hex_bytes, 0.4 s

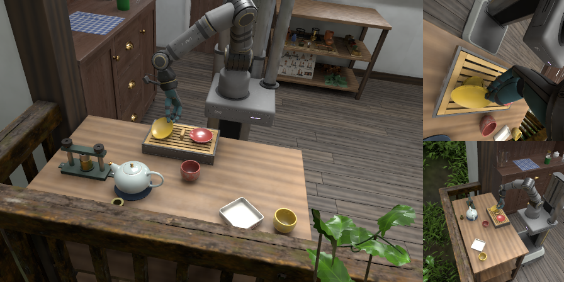R -90 672 982, -12 70 -71, 65 59 48, 0, tips 13 32 104, 18 43 105, 4 44 105. Base. Camera 768, 6 61 79, 100 -9 0

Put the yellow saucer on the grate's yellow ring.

85D90F866800800800FFF8008008008047F17F97FF7F880C800800800
